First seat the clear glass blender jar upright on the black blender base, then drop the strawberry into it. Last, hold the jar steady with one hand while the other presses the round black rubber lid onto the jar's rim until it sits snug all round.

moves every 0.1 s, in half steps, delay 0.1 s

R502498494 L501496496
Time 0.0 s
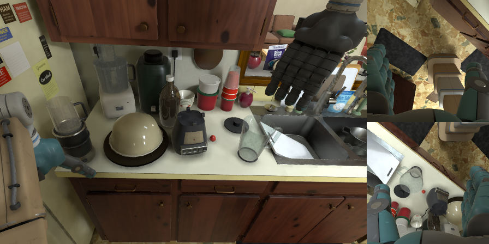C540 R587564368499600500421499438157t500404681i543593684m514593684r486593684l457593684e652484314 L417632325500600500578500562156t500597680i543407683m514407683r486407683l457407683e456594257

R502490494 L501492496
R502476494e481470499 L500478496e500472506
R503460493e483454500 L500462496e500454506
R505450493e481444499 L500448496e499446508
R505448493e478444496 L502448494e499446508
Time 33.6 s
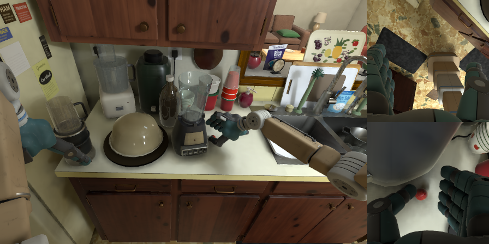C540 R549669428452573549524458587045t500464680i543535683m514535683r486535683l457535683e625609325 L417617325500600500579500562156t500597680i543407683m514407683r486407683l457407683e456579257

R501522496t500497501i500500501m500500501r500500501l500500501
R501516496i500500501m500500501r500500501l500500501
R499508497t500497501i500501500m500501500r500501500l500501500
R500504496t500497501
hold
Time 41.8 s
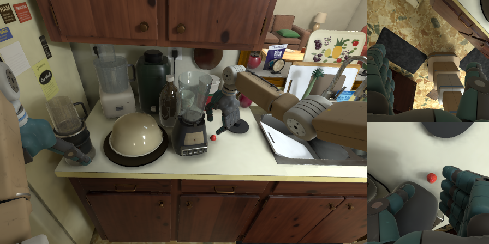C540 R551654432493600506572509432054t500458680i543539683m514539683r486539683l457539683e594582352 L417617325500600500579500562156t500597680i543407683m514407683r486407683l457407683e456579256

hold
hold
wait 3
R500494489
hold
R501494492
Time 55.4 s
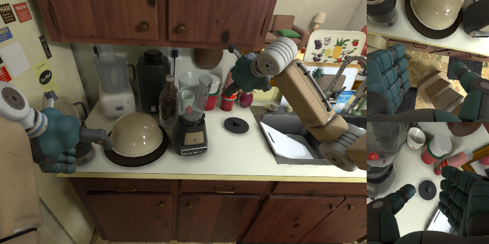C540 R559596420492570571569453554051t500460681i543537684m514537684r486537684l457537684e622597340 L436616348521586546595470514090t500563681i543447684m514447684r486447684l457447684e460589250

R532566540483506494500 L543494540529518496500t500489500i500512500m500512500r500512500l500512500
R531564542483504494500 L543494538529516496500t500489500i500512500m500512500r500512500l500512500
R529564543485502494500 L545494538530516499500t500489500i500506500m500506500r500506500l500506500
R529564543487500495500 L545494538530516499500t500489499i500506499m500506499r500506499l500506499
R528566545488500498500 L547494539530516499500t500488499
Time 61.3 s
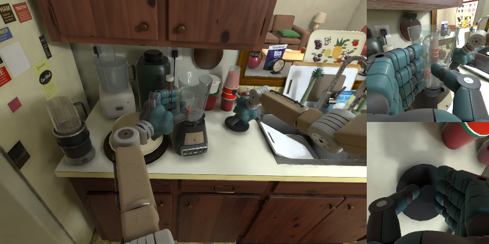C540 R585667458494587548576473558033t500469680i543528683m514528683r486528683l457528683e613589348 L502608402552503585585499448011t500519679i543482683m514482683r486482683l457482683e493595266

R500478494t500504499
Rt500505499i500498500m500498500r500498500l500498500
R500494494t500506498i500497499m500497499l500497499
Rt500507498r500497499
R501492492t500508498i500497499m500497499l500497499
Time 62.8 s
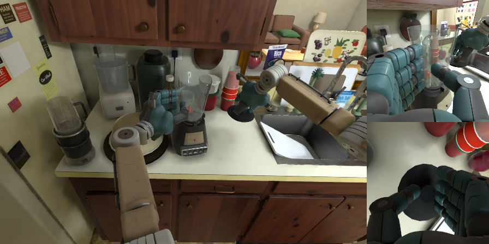C540 R580636443488587548569473567030t500471679i543527683m514527683r486527683l457527683e633591342 L502608402552503585585499448011t500519679i543482683m514482683r486482683l457482683e493595266

R483418453498490499500
R482418457500488500500
R481416459499488502500
R481414459497488501500
R480412463498486499500
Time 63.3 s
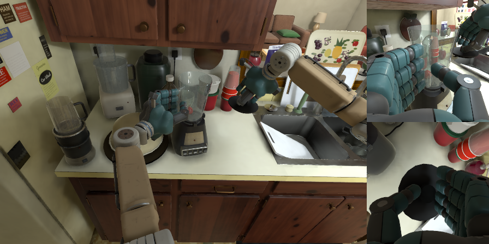C540 R575615431483587546562473574030t500472679i543527683m514527683r486527683l457527683e641584344 L502608402552503585585499448011t500519679i543482683m514482683r486482683l457482683e493595266

R476412467498486499500
R473412470500486500500
R469412473500486500500
R464414476499486502500
R458416480499486502500
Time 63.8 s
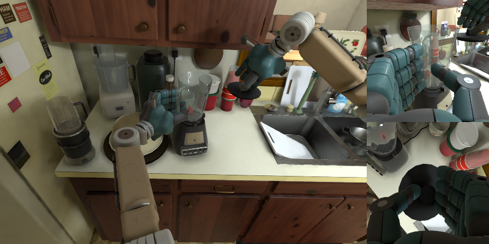C540 R568592424477587544551473581030t500472679i543527683m514527683r486527683l457527683e642573350 L502608402552503585585499448011t500519679i543482683m514482683r486482683l457482683e493595266

R451422484500486500500
R439432486500488500500
R430444488500492500500
R423456490500494500500
R417470492
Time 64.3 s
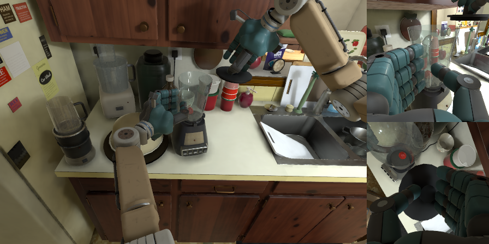C540 R551574421472587540542474587029t500472679i543527683m514527683r486527683l457527683e625568358 L502608402552503585585499448011t500519679i543482683m514482683r486482683l457482683e493595266

R415484493
R411494492502504501500
R412502490502506501500
R418510490502508501500
R428512492502508501500
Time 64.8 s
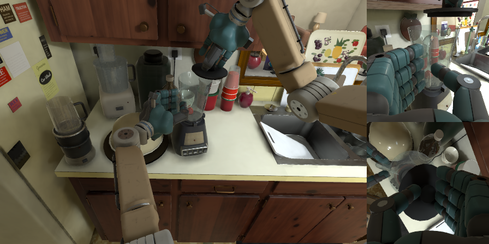C540 R527573420473588540544474586029t500472679i543527683m514527683r486527683l457527683e595571358 L501608402552503585585499448011t500519679i543482683m514482683r486482683l457482683e494595266

R449508494
R471504493502502501500
R489500496i500497500m500497500r500496500l500497500
hold
hold
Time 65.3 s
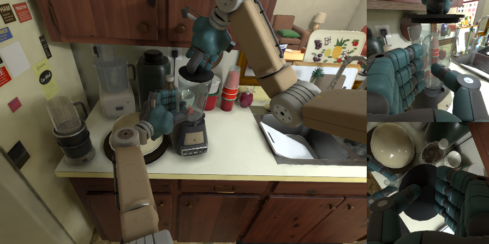C540 R516576419475587542547473584029t500472679i543527683m514527683r486527683l457527683e582573355 L501608402552503585585499448011t500519679i543482683m514482683r486482683l457482683e494595266

hold
R500498496
R499504497
R498508499
R501510498
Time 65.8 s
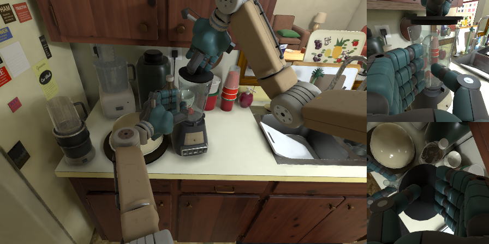C540 R517577420475587542547473584029t500472679i543527684m514526684r486527684l457526684e582573354 L502608402552503585585499448011t500519679i543482683m514482683r486482683l457482683e494595266

R500508496
R500506496
Rt500507499i500496499m500496499r500496499l500496499
R501500496500502500500
hold
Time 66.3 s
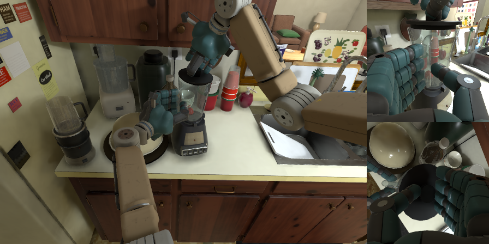C540 R516579420475587542547473584028t500472679i543526683m514526683r486526684l457526683e583575354 L501608402552503585585499448011t500519679i543482683m514482683r486482683l457482683e494595266

hold
R498500499500502500500t500505499i500498499m500498499r500497499l500498499
R497500501499504502500t500502500i500499500m500499500r500499500l500499500
R494498504497508503500t500499500i500501500m500501500r500501500l500501500
R491496507497510503500t500498500i500502500m500502500r500502500l500502500 Lt500495499m500503499l500504499
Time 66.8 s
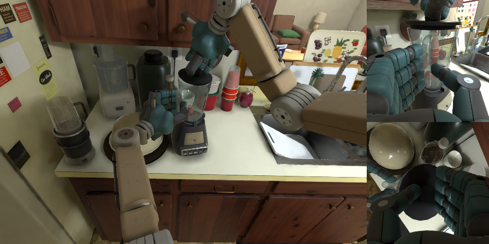C540 R516579420475587542549474583029t500472680i543526684m514526684r486526684l457526684e582574354 L502608402552503585585499448011t500519679i543482683m514482683r486482683l457482683e494595266

R489496507499508502500t500498500i500502500m500502500r500502500l500502500
R493494502501506503500t500497500i500503500m500503500r500503500l500503500
Rt500494500i500506500m500506500r500506500l500506500
Rt500488500i500511500m500511500r500511500l500511500
hold
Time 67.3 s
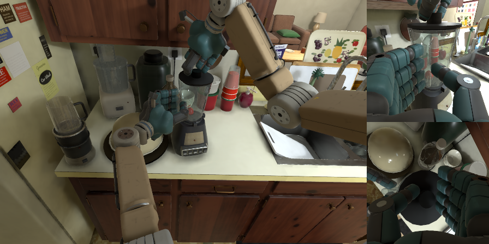C540 R514579422476587542554476581038t500468680i543531684m514531684r486531684l457531684e580573354 L501608402552503585585499448011t500519680i543482683m514482683r486482683l457482683e494595266

hold
Rt500495500
hold
R498494495
hold
hold
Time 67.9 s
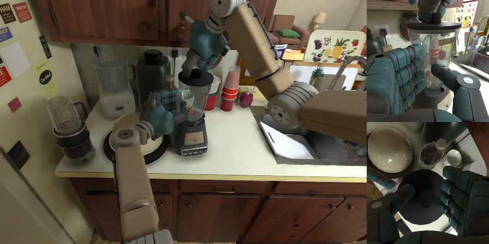C540 R514579422476587542554476581055t500459680i543539684m514539684r486539684l457539684e580573354 L502608402552503585585499448011t500519680i543482683m514482683r486482683l457482683e494595266

R500496496
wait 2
R500500496
R500506496
R500508496
R500506496
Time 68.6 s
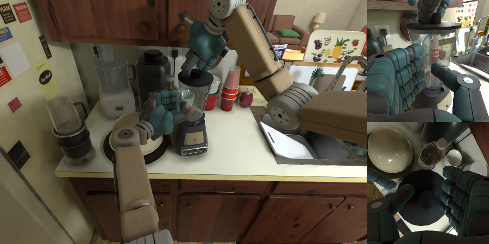C540 R514580422476587542554476581055t500458680i543539684m514539684r486539684l457539684e580574353 L502608402552503585585499448011t500519680i543482683m514482683r486482683l457482683e494595266

R502512494499500497500
R502520494
R503526497t500498501
R505532498497502497500t500496501
R505538498
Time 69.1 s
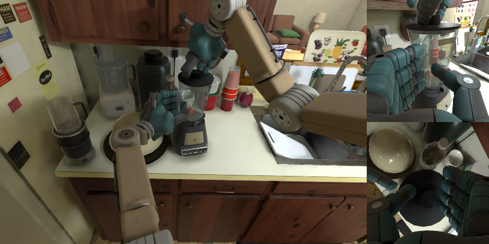C540 R514581421475587542554477581052t500462679i543539684m514539684r486539684l457539684e580574353 L502608402552503585585499448012t500520680i543482683m514482683r486482683l457482683e494595266

R504542500498500493500t500493502
R504546500t500492503
R506548500498502493500t500490503
R506550500t500489504
R506552500t500487504l500499500
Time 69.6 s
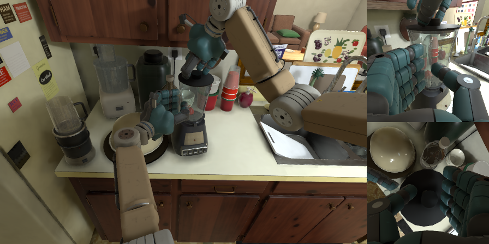C540 R514582421475588541554478581051t500463679i543540684m514540684r486540684l457540684e580574353 L502608401552503585585499448012t500520680i543482683m514482683r486482683l457482683e493594267

Rt500486504l500498500
R508552501498502493500t500485504
Rt500484504
Rt500483504
R506550500t500482504
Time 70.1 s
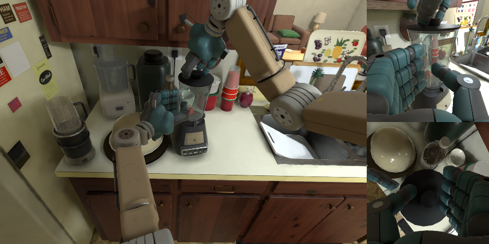C540 R514582421475588540554478581051t500463679i543540684m514540684r486540684l457540684e580573353 L502608401552503585585499448012t500520680i543482683m514482683r486482683l457482683e493594267

R504534500502502494500t500481504
R503514499504502495500t500480504
R503498497506500496500t500480503 L498496495
R503486493508500497500 Lt500493497m500503499r500501500
R509472482511500500500t500487500l500499500 Li500502500
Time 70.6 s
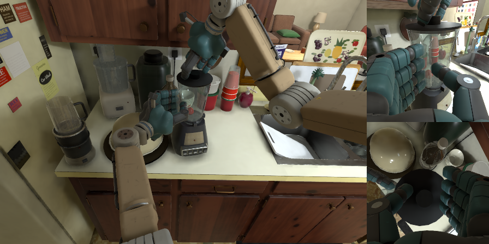C540 R514580422475588541554478581062t500452683i543539684m514539684r486539684l457539684e580573354 L501608402552503585585499448011t500520680i543483682m514483682r486483682l457483682e493594267

R516460470512500502500t500493499l500500499 Lm500502500
R531460456513500505500t500507498l500500499 Lt500494498r500501500l500503499
R542468445513500505500t500513498l500500499
R548478441513500505500t500513498l500501500
R550480440512500507500l500500501
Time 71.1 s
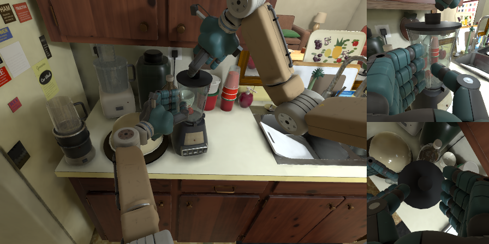C540 R522572413472581551556471578063t500450681i543539683m514539683r486539683l457539683e587578353 L502608402552503585585500448010t500519679i543483683m514483683r486483683l457483683e494595266

R550482440512498507500l500500501
R547484443511498506500l500499500
R537488454507500505500t500502500l500499500
R522490470504500501500l500500499
R508492484502500501500l500500499
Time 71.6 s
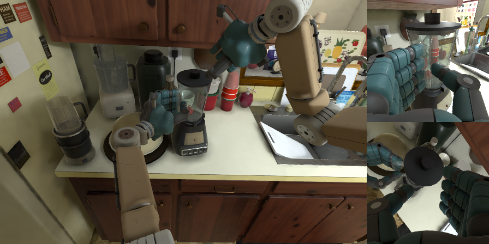C540 R534568400467573560558466574057t500456680i543539684m514539684r486539684l457539684e602585351 L502608402552503585585500448010t500519680i543483683m514483683r486483683l457483683e494595266

Rl500500499
Rl500500499
Rl500500501
Rl500500501 Lt500496499m500502500r500501500l500503499
Rl500500501 Lt500499500i500501500m500501500l500501500
Rl500499500 L500494489t500501500i500499500m500499500r500499500l500499500
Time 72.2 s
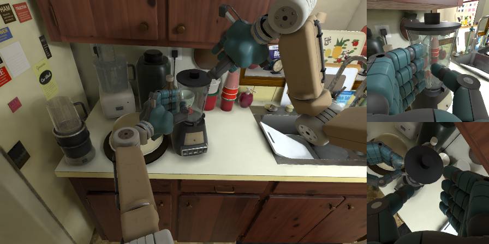C540 R534568399466573560558466574057t500457680i543539684m514539684r486539684l457539684e604585351 L502608402552503585585500448010t500519680i543483683m514483683r486483683l457483683e494595266

Rl500500499 Lt500501500i500498500m500498500r500498500l500498500
Rl500500499 L498494489t500502500i500497500m500497500r500497500l500497500
Rl500500499 L498494489t500502500i500497500m500497500r500497500l500497500
Rl500500499 L498496489t500506499i500494500m500494500r500494500l500494500
Rl500500501 L497496486t500513499i500489500m500489500r500489500l500489500
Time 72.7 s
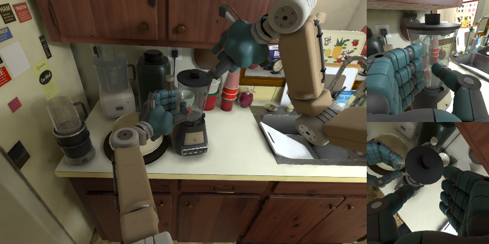C540 R534568399467573560558466574056t500457680i543539683m514539684r486539684l457539683e603585351 L501608401552503585585499448015t500522680i543480683m514480683r486480683l457480683e494596265

Rl500500501 L493494478t500517500i500484500m500484500r500484500l500484500
Rl500500501 L484494462t500517500i500485500m500485500r500485500l500485500
Rl500499500 L474492445
Rl500500499 L462494430t500508500
Rl500500499 L460492425
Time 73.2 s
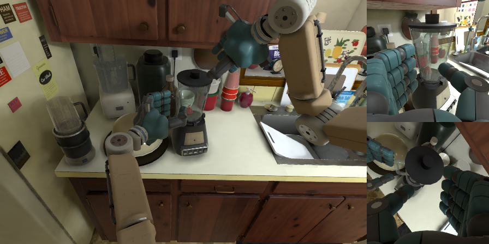C540 R534568399466573560558466574057t500457680i543539684m514539684r486539684l457539684e604585351 L497607394552503586586499448049t500538680i543463683m514463683r486463683l457463683e494601259

Rl500500499 L465494435
Rl500500499 L476494455
Rl500500501 L490496477
Rl500500501 L499496491
Rl500500501
